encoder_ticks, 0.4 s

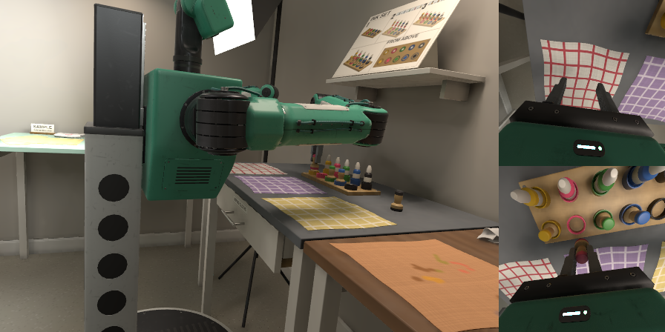R joints 92 -1 -81 73 90 -100 79, 591 121 886, -1 0 -100, -9 -100 0, 21. L joints 100 69 -84 113 100 -103 39, 500 376 919, 0 0 -100, -10 -99 0, 59. Torso joints 454. Base. Camera -150 -858 1040, 42 89 -17, 91 -42 8
3099,2041,1132,2881,3073,913,2948,21,3187,2833,1094,3334,3181,880,2495,59,454,0,0,2048

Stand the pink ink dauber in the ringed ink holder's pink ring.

3108,2016,1118,2780,3068,929,2872,18,3188,2833,1094,3334,3182,879,2496,59,454,0,0,2048
